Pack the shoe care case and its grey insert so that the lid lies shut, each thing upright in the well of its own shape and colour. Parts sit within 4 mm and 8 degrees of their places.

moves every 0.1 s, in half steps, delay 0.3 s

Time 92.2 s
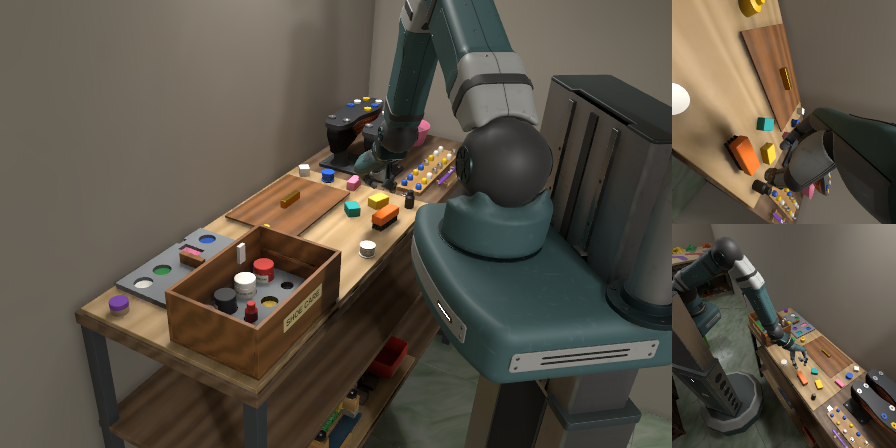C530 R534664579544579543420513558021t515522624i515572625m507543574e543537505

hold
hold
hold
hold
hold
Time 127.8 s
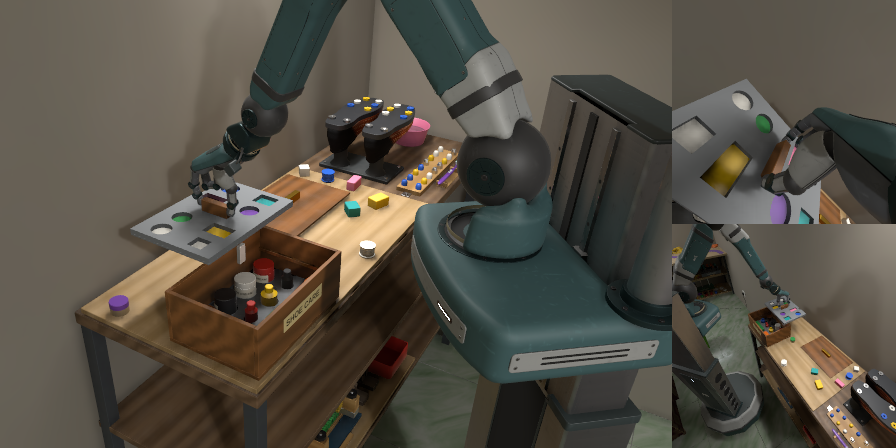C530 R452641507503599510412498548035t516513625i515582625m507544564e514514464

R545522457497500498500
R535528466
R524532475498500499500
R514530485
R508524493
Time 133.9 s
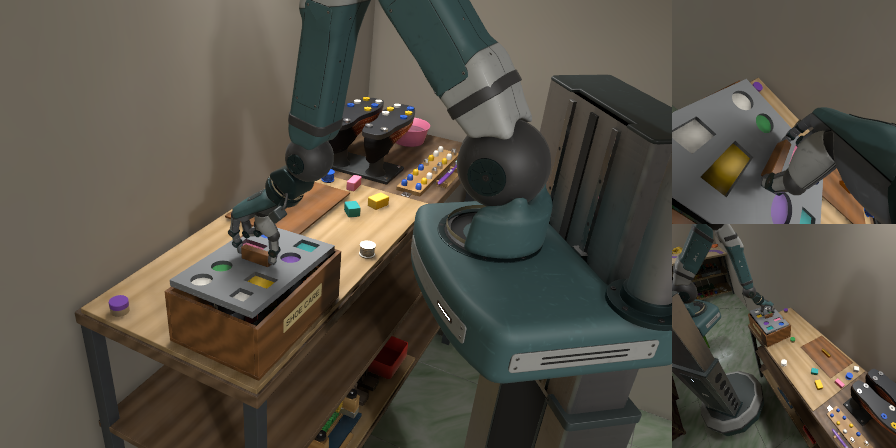C530 R471655489507600503413504550035t516514624i515583625m507545562e512515464

R500510500
R500512500
R500512500500500500500
R500510500
R502510501
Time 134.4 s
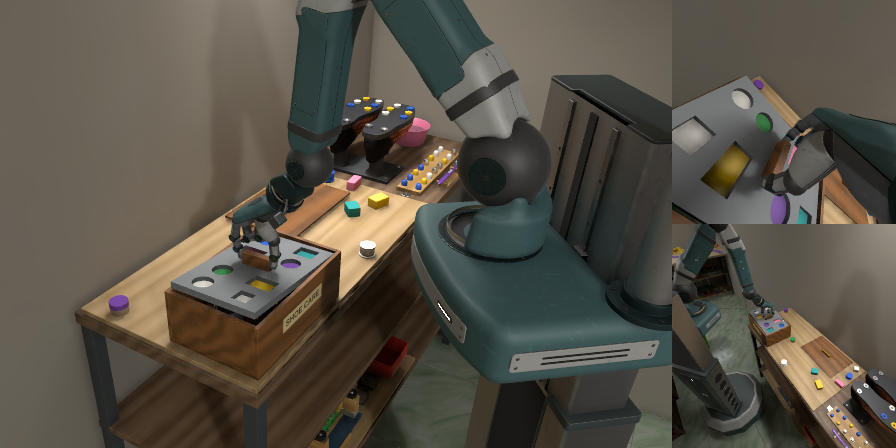C530 R471657489507600503413504550036t515513624i516582625m507545562e510517465

R502510501
R502510501
R500510500
R501512498
R501512498
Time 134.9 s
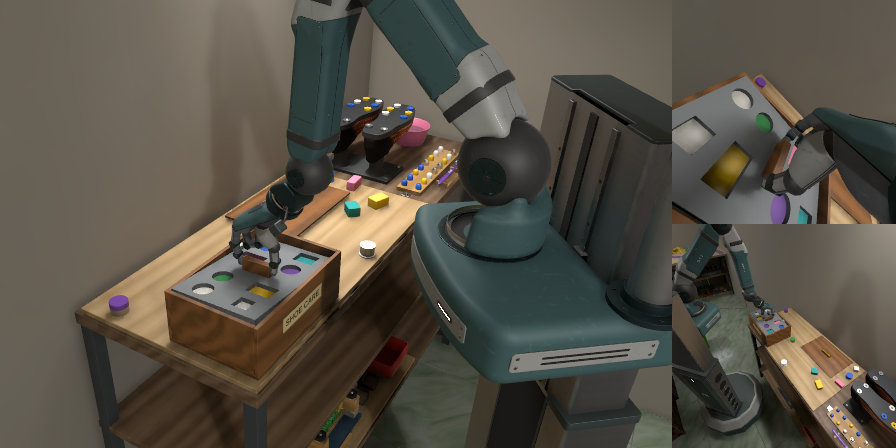C530 R471661489507600503413504550036t515513624i516582625m507545562e507520467

R501510498
R501510498
R501510498
R500512500
R500510500
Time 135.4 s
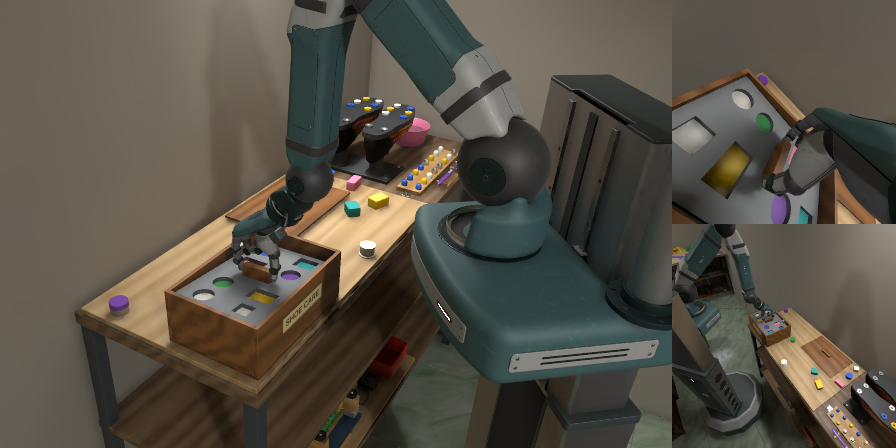C530 R471664489507600503413504550036t515513624i516582625m507545562e505523468

R502510501
hold
R500500500
hold
hold
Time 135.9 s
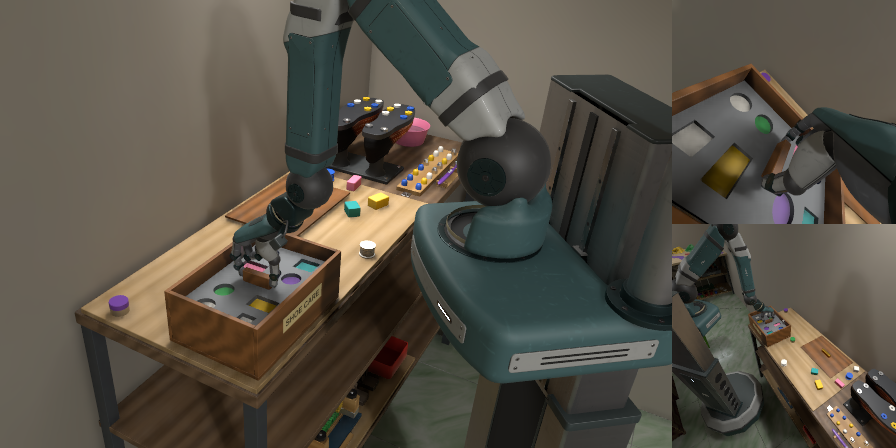C530 R471666488507600503413504550036t515513624i516582625m507545562e503525470

R500502500t502517497i501484498
Rt500505500i500495500
R500500500t500499500i500501500
Rt500497500i500504500
Rt500495500i500505500m500500501
Rt500494500i500505500m500499505
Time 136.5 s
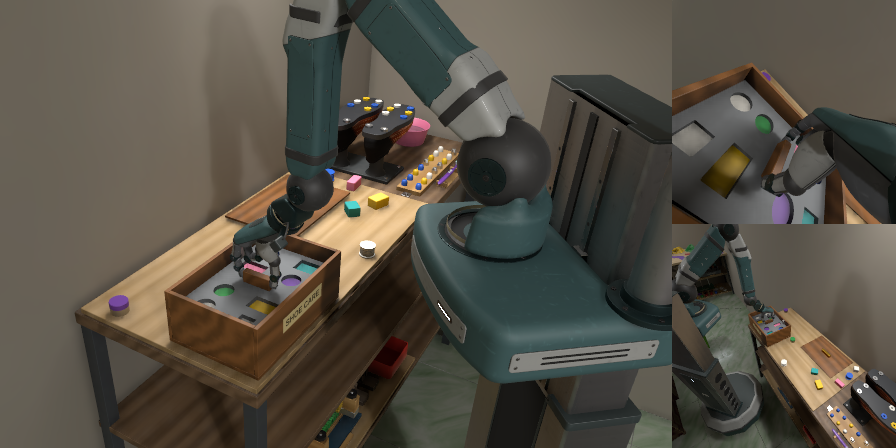C530 R471667488506600503413504550037t515512625i515583625m507545562e503526470

Rt500496500i500501500m500499506
Rt500499500m500500506
R502496501m500500506
R505478504m500499505
R510460510500504500500m500499504
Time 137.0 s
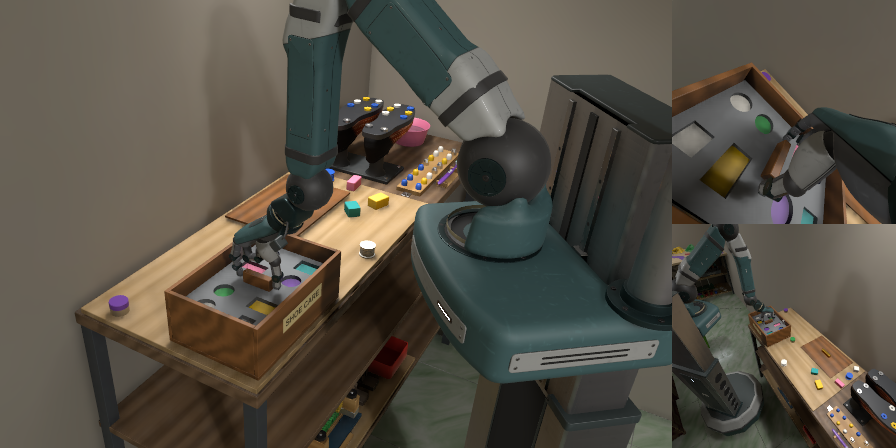C530 R471667488507600503413504550045t515506625i515588625m507544567e503526470

R527448528500512500500
R544448548499520502500
R558458566500528503500
R569472577500532503500
R578484586500534503500
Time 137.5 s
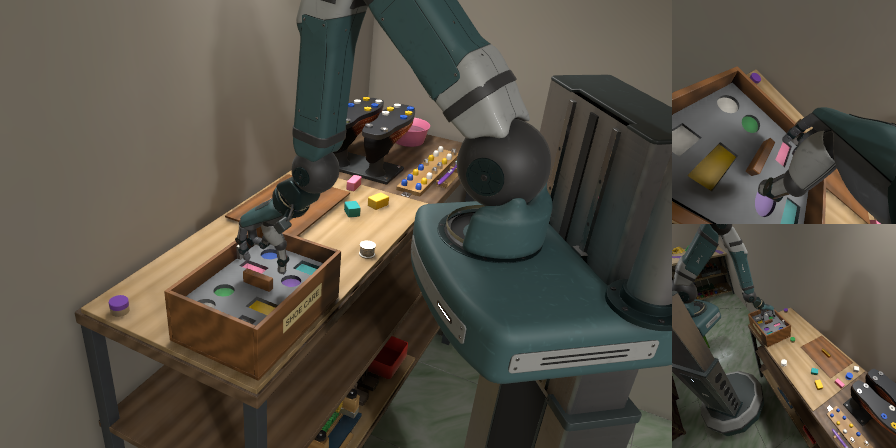C530 R474658492506600503416504555044t515507625i515587625m507543574e509519468

R583492590500536503500
R586500595500538503500
R589504597502538504500
R589512597502536504500
R591518596502536504500
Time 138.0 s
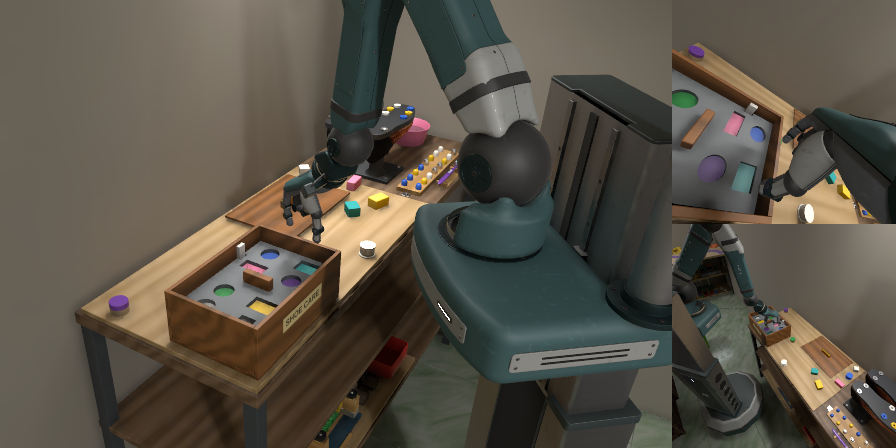C530 R490653510504600501434502575044t515507625i515587625m507544574e523514474

R589530592503534502500
R584542588503530502500
R574560578502526501500
R560570563502520501500
R541574541502512501500
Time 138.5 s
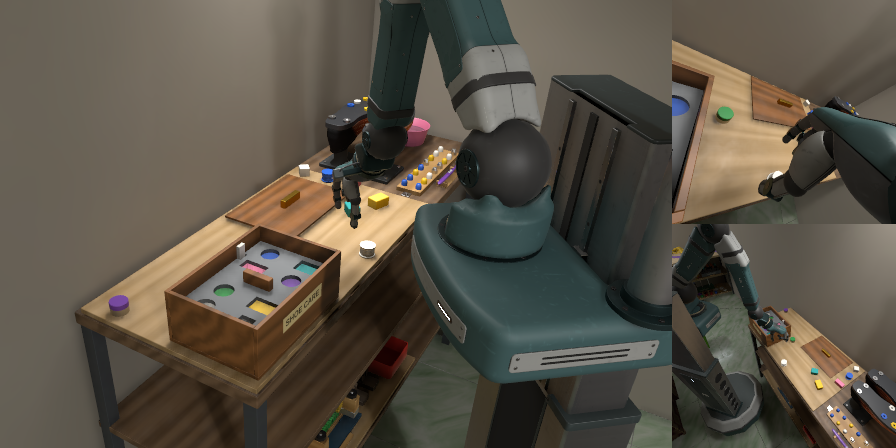C530 R513658536500600501464499593044t515507625i515587625m507544574e534519487

R528568523503508500500
R514552511
R506534505
R503516500
hold
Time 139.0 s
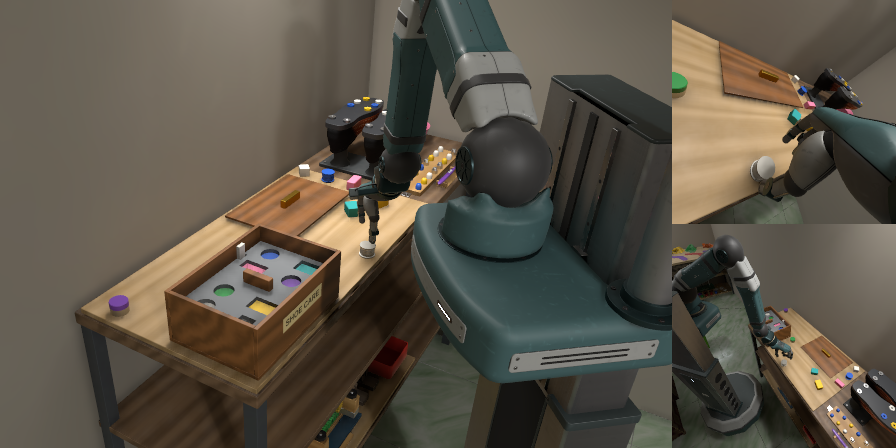C530 R524675548499600502477498597044t515507625i515587625m507544574e539535502

R500500500
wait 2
R500502500i500499500
R500516500t500504500i500495500
R502530501
R502534501i500495500
